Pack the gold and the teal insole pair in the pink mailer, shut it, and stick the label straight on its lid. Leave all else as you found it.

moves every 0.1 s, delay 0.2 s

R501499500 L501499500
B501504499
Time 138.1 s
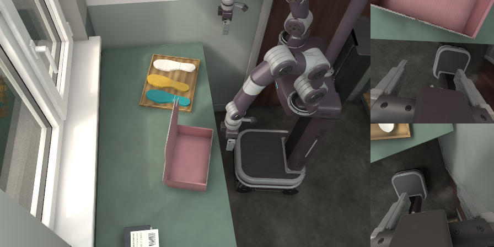C558 R555828607499600500504500600094e593717585 L551841442499600500504500600094e583723452

B503514496
B506527493
B509539489
B511549487
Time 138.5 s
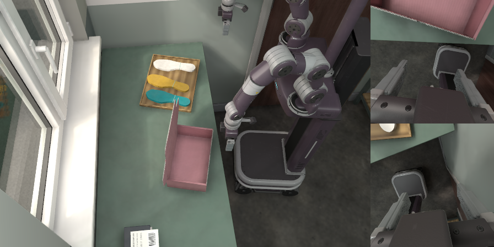C558 R555829606499600500505500600094e593717583 L550841440499600499505501600094e583723450

B512556485
B513559484
B514559483
B513556485
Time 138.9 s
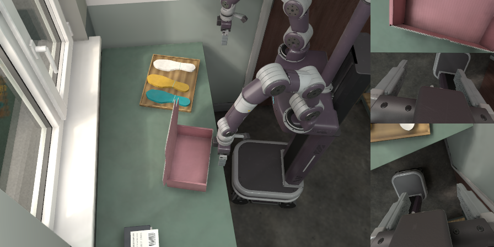C558 R553828586500600501509500600094e590717564 L541842421499600500509500600094e575723432

B511549487
B509540489
B506529492
B503516496
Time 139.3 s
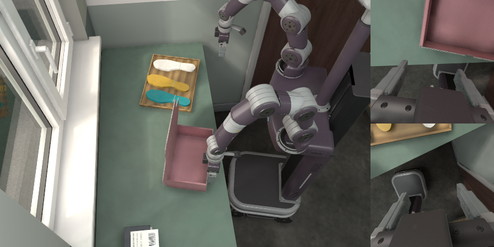C558 R549828566500600501514499599094e586717543 L530842402499600500513500599094e564723412

hold
hold
hold
hold
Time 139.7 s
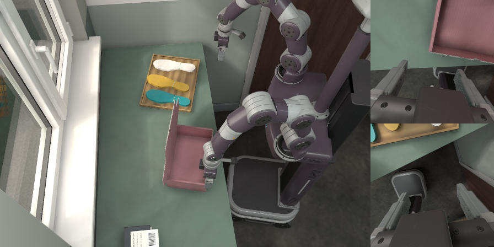C558 R549828562499600501515499599094e584717536 L528841398499600500514500599094e561723405

hold
hold
hold
hold
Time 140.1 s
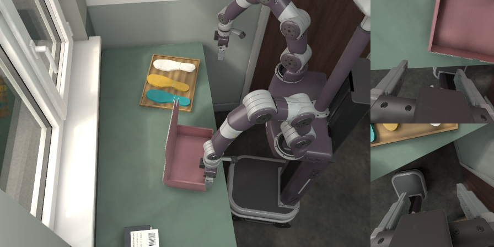C558 R549828562500600500515500599094e584717536 L528841398499600500514500599094e561723406

R496502499500501500481
R489505497500501501500
R478511494500502502500
R468516491501503502500
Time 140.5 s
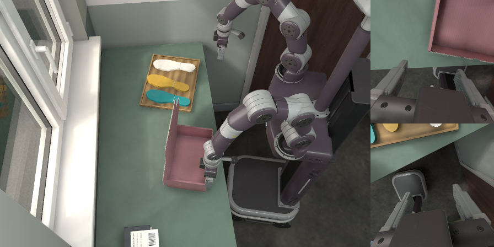C558 R547829562499600501515500599075e584718536 L528841399499600500514500599094e561723405

R460520490501504503500
R456521490501505503500
R455522490501505503500
R454522489501505504500
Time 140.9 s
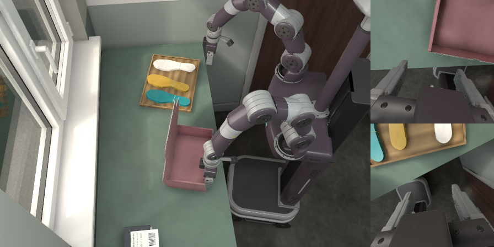C558 R532837559497600501520499598075e574725536 L528841398499600500514500599094e561723405

R454522488501505505500
R454522489500505504500
R454523489500505504500
R455522489501505504500
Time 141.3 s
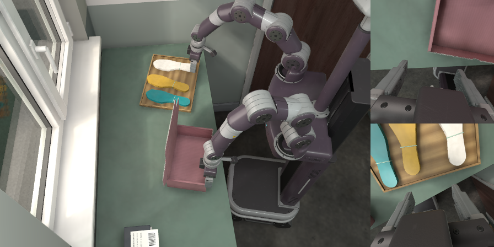C558 R509848553493600503529499596075e559741534 L528841398499600500514500599094e561723405

R458520490501504504500
R463517491501503504500
R473513494501503503500
R484507496
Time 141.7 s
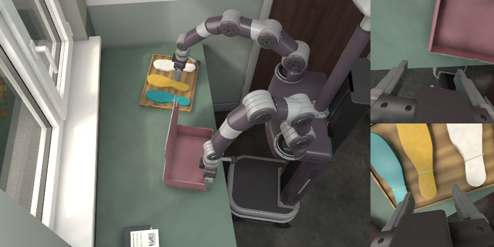C558 R491857549489599504535500594075e549757531 L528841398499600500514500599094e561723405

R493502498500501502500
hold
hold
hold
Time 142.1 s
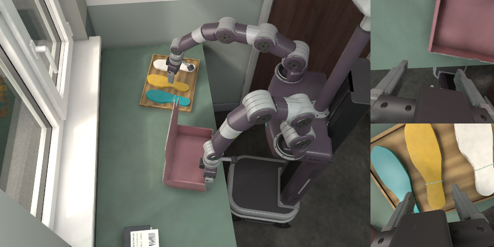C558 R486859548488599505537500593075e548761530 L528841398499600500514500599094e561723405

hold
hold
R501498501
hold
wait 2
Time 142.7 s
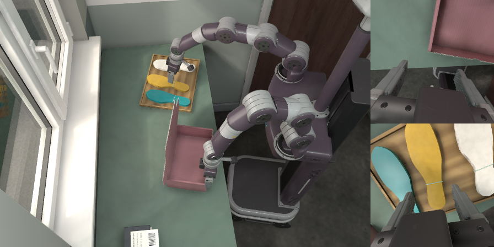C558 R486859548487599505537500593075e548761530 L528841398499600500514500599094e561723405

R501505500
R501512501500499500500
R500521502
R500529503
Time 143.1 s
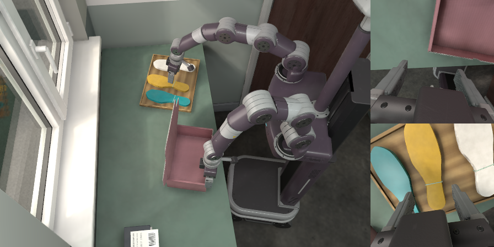C558 R486862548487599505536500593075e547763530 L528841398499600500514500599094e561723405

R501530502
R501525501
R501518501
R501513500
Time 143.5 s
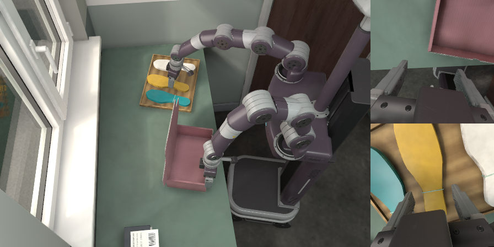C558 R486873549488599505536500593075e546772531 L528841398499600500514500599094e561723405

R501507500
R501503500
R501501500
hold
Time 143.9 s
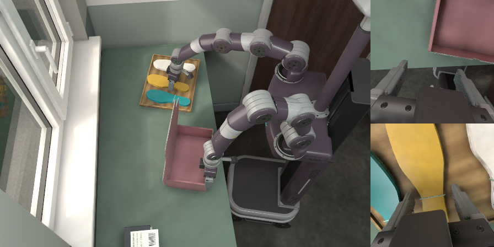C558 R486878549487599505536500593075e546778531 L528841398499600500514500599094e561723405

hold
R502499500500499500469
hold
R501499500
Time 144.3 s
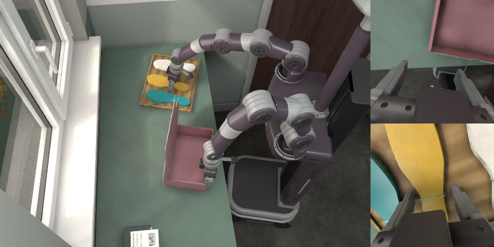C558 R486878549487599505535500594060e546778531 L528841398499600500514500599094e561723405

hold
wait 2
R501492500500498500500 L497497499499502504486
R501485499500495500500 L493495497498505508500
R503477497500491501500 L490493496497507512500
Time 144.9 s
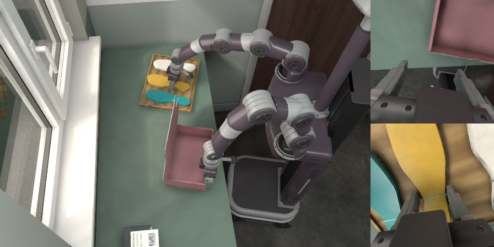C558 R486878549487599505535500594056e546777531 L528841398499600500515501599094e561723406

R506473494500487500500 L488491495496509514500
R509477491500484500500 L486490494495510515500
R512484487500483500500 L485490494494510514500
R514489485499482500500 L483490494494510514500
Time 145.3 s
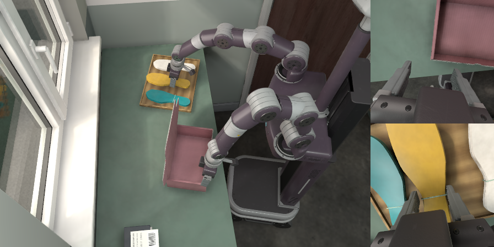C558 R487869547486599503519500598056e547766530 L522838397480598496525509596080e566720406

R515491484499481500500 L483489494493511513500
R516491483500481500500 L483488493492512512500e503499500
R517491482500481500500 L482488492492512511500
R516491483500481499500 L480488492495513510500
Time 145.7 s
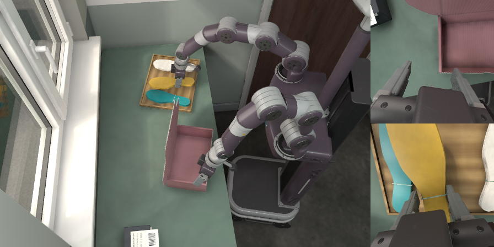C558 R493865541486599499491500600056e549757528 L515834394460591491537525589080e569719406

R516492483500482499500 L478488493498514510500
R516491483499482500500 L476488494502515509500
R516491483499481500500 L478489496506516506500
R516491483500481500500 L481491497508517502500
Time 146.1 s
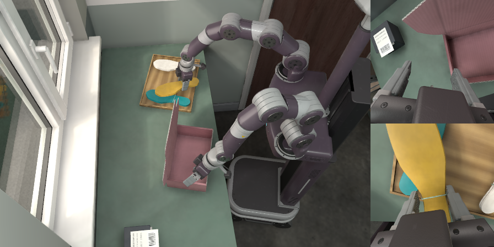C558 R500861533487599495464500593056e552750525 L505829391445584495550537578080e566719402

R517492483500482500500 L483493497507517500500
R516491484499482500500 L485494497506517498500
R516491484499481499500 L487494498505517497500
R515492484500481499500 L488494498505517498500
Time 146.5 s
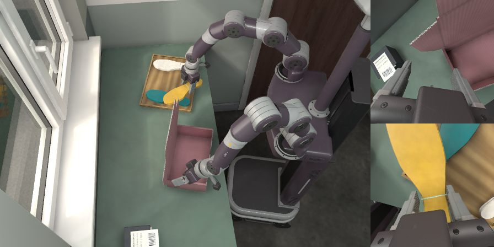C558 R507858526489599492439500579056e555745522 L496826389445582518567530567080e559719393

R514493483500482500500 L489495498506518499500
R513493482499482500500 L489496498506518500500
R512494482499481500500 L490496498506517500500
R510494482499481500500 L491496499506517500500
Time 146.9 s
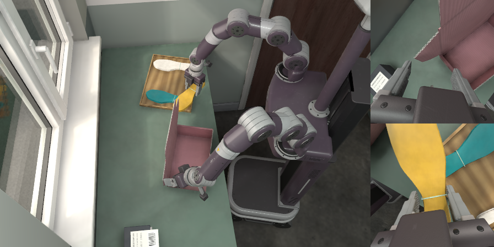C558 R513855518492599489419500559056e557740518 L491824388456581538584523549080e555724386

R510494481500482500500 L492497499506517500500
R509494477500486500500 L492497499506517501500
R507494472499491500500 L493497499506517501500
R505496462499495500500 L494497499505517502500
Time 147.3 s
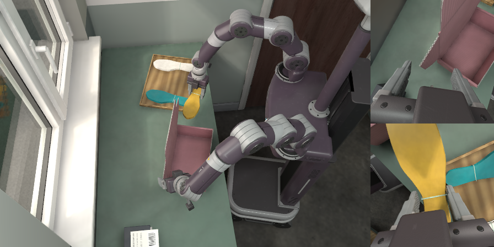C558 R516853511495599487407500537056e558738515 L487823387467578553593519530080e551731382

R502496453500496500500 L494498499505517503500
R498497448500496500500 L494498499505517504500
R494499446499496500500 L494498499504516505500
R492500446499496500500 L495498500504514506500
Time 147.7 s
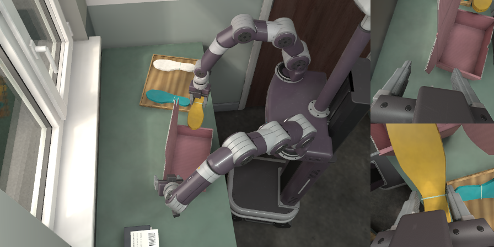C558 R518851494496599487404500527056e559737504 L484822387481573566598520506080e545743378

R492500447499497500500 L497498501503510505500
R492500447499497500500 L500498501501505503500
R493500448499496501500
R493500451498497501500
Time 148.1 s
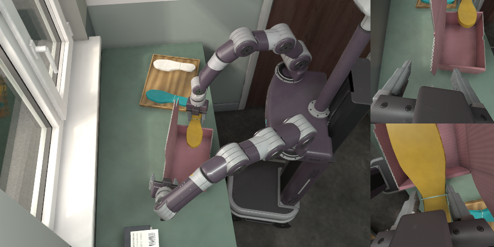C558 R514852468498599488402501520056e558742487 L481822386491568573595527486080e541755376

R493500456498497500500
R495499468499498500500
R497499481
R499499492
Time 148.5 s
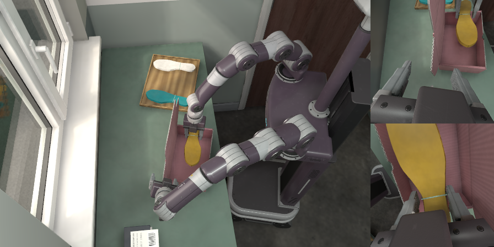C558 R511852447499599487401501515056e558748477 L481822386491568573595527486080e541755376

hold
hold
hold
hold
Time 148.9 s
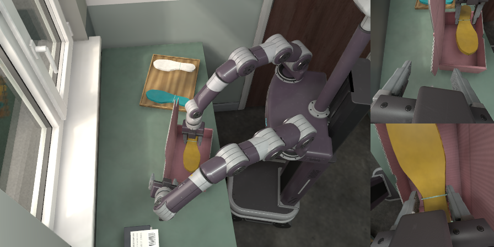C558 R511852444498599486401500515056e558749476 L481822386491568573595527486080e541755376

hold
L502498502
hold
hold
hold
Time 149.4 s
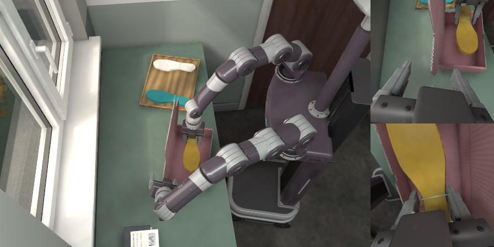C558 R511852444498599486401500515056e558749476 L481821386491568573595527486080e541755376

R501503500
R502509501
R503518501
R503527501 L502498501
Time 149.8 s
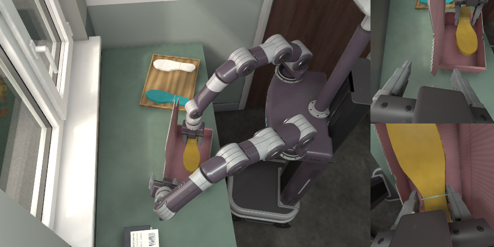C558 R511854444499599486401501515056e557750475 L481821386491568573595527486080e541754376

R502535501
R501538501499499501500
R501533501
R501526501
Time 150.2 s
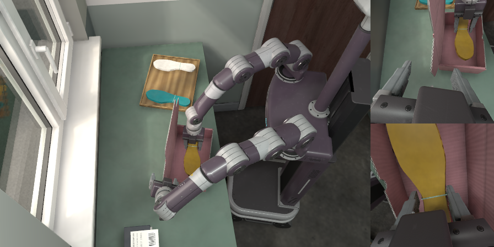C558 R511869444499599486401501514056e555762474 L481821386491568573595527486080e541754376

R501518501
R501512500
R501506500
R501502501500500500520
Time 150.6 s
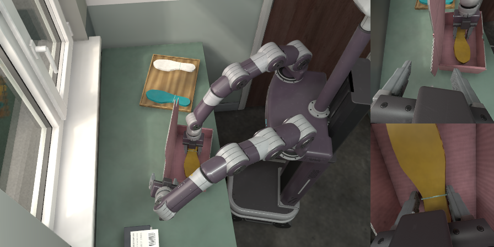C558 R511878444498599486401500514056e554768474 L481821386491568573595527486080e541754376

hold
R501499501
hold
hold
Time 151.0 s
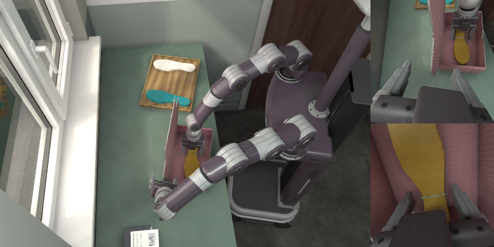C558 R511879444498599486401500514076e553770473 L481821386491568573595527486080e541754376

hold
hold
hold
R502499501
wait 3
R501493501
R501484501
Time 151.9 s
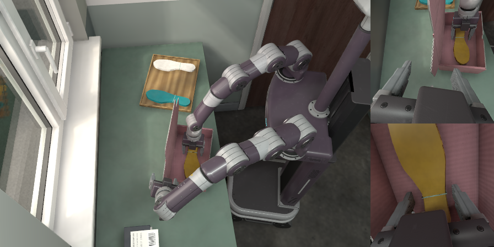C558 R511879444498599486401500514076e554770473 L481821386491568573595527486080e541754376

R501472501
R501461501
R502453502
R503452505500501500500
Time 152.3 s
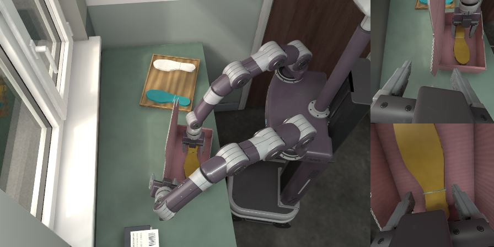C558 R511873444498599486401500514076e554764474 L481821386491568573595527486080e541754376

R504462513500505500500
R506476523501510499500
R509488532501515499500
R510496539500518500500
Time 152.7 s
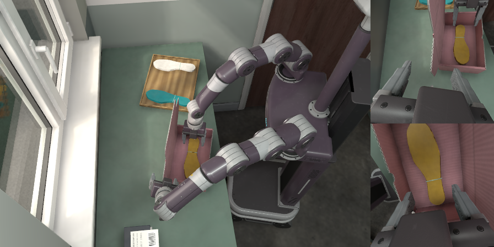C558 R512853447497599486402500519076e559746479 L481821386491568573595527486080e541754376

R511499542500518500500
R512500542500518499500
R511500542501519499500
R509500542501519500500
